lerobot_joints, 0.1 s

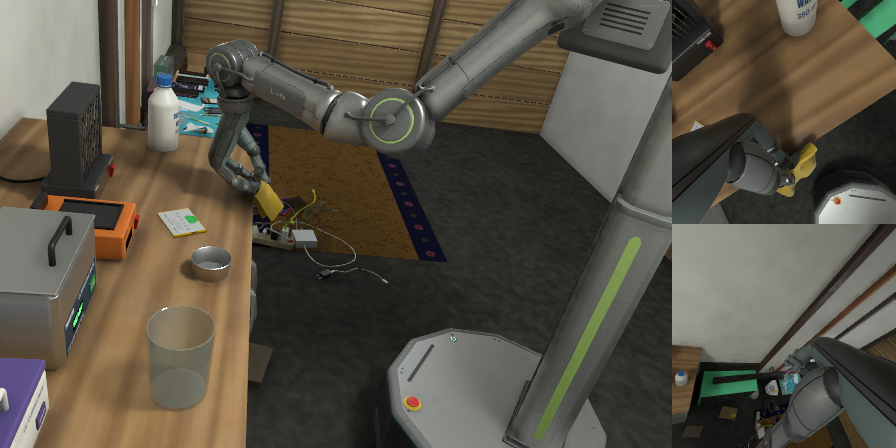R joints 132 14 21 15 -114 20, 674 -21 1756, 0 0 -100, 100 0 0, 114, tips 18 -13 147, 25 124 148, 5 125 149, -15 125 145, -33 123 122. L joints 26 24 72 28 -103 37, 579 385 829, -55 -41 -72, -58 -43 69, 0, tips 17 -46 149, 23 -62 150, 5 -58 150, -15 -57 144, -32 -60 130. Torso joints 871. Camera -11 1275 1365, 36 -79 -50, -85 -49 17
{"right_j1.pos": 132.5, "right_j2.pos": 14.0, "right_j3.pos": 21.2, "right_j4.pos": 15.1, "right_j5.pos": -113.8, "right_j6.pos": 20.1, "right_grip.pos": 100, "right_thumb_x.pos": 17.7, "right_thumb_y.pos": -12.7, "right_thumb_z.pos": 147.0, "right_index_x.pos": 25.1, "right_index_y.pos": 124.1, "right_index_z.pos": 148.4, "right_middle_x.pos": 4.7, "right_middle_y.pos": 124.7, "right_middle_z.pos": 149.1, "right_ring_x.pos": -14.9, "right_ring_y.pos": 125.1, "right_ring_z.pos": 144.7, "right_little_x.pos": -33.4, "right_little_y.pos": 123.0, "right_little_z.pos": 122.4, "left_j1.pos": 25.5, "left_j2.pos": 24.2, "left_j3.pos": 71.5, "left_j4.pos": 27.7, "left_j5.pos": -102.7, "left_j6.pos": 37.5, "left_grip.pos": 0, "left_thumb_x.pos": 17.0, "left_thumb_y.pos": -45.8, "left_thumb_z.pos": 149.5, "left_index_x.pos": 23.0, "left_index_y.pos": -61.8, "left_index_z.pos": 149.9, "left_middle_x.pos": 5.5, "left_middle_y.pos": -58.1, "left_middle_z.pos": 149.8, "left_ring_x.pos": -14.7, "left_ring_y.pos": -57.1, "left_ring_z.pos": 144.5, "left_little_x.pos": -32.2, "left_little_y.pos": -59.6, "left_little_z.pos": 129.9, "t1.pos": 871.1}

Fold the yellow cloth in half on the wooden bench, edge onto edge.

{"right_j1.pos": 132.5, "right_j2.pos": 14.0, "right_j3.pos": 21.3, "right_j4.pos": 15.1, "right_j5.pos": -113.9, "right_j6.pos": 20.1, "right_grip.pos": 100, "right_thumb_x.pos": 17.7, "right_thumb_y.pos": -12.6, "right_thumb_z.pos": 147.0, "right_index_x.pos": 25.1, "right_index_y.pos": 124.1, "right_index_z.pos": 148.4, "right_middle_x.pos": 4.7, "right_middle_y.pos": 124.6, "right_middle_z.pos": 149.1, "right_ring_x.pos": -14.9, "right_ring_y.pos": 125.1, "right_ring_z.pos": 144.7, "right_little_x.pos": -33.4, "right_little_y.pos": 122.9, "right_little_z.pos": 122.4, "left_j1.pos": 30.2, "left_j2.pos": 25.6, "left_j3.pos": 61.8, "left_j4.pos": 27.7, "left_j5.pos": -98.2, "left_j6.pos": 34.1, "left_grip.pos": 0, "left_thumb_x.pos": 21.2, "left_thumb_y.pos": -79.5, "left_thumb_z.pos": 135.2, "left_index_x.pos": 23.1, "left_index_y.pos": -43.4, "left_index_z.pos": 142.3, "left_middle_x.pos": 5.9, "left_middle_y.pos": -49.5, "left_middle_z.pos": 145.1, "left_ring_x.pos": -14.8, "left_ring_y.pos": -57.1, "left_ring_z.pos": 144.5, "left_little_x.pos": -32.3, "left_little_y.pos": -59.5, "left_little_z.pos": 130.0, "t1.pos": 871.1}
